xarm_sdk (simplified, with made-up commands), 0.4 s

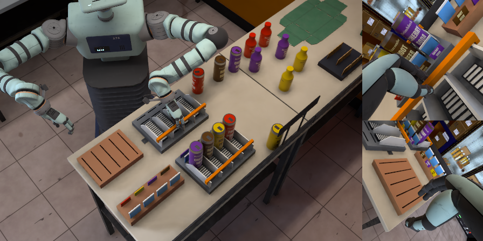R 552 -178 183, 0 0 -100, 52 85 0, 46, tips 13 10 104, 20 68 105, 5 69 105. L 511 262 85, 6 10 -99, -82 -56 -11, 7, tips 13 -32 105, 19 -52 108, 3 -51 108. Base. Camera 1469 182 1511, -56 6 -82, 10 99 0
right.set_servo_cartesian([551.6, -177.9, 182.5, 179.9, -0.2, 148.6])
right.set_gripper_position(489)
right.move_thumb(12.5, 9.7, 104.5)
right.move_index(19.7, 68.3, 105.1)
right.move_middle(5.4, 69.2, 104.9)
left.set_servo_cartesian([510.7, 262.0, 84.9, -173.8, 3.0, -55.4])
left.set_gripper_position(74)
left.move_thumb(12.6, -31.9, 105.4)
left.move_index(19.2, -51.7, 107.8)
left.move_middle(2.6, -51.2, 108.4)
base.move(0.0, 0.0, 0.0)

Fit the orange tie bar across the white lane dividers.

right.set_servo_cartesian([551.6, -177.9, 182.6, 180.0, -0.2, 148.6])
right.set_gripper_position(491)
right.move_thumb(12.1, 9.4, 104.5)
right.move_index(19.7, 68.1, 105.1)
right.move_middle(5.3, 69.7, 104.9)
left.set_servo_cartesian([510.7, 261.7, 77.3, -173.8, 3.0, -55.4])
left.set_gripper_position(0)
left.move_thumb(13.1, -45.1, 101.0)
left.move_index(18.3, -44.4, 106.1)
left.move_middle(3.2, -44.2, 105.7)
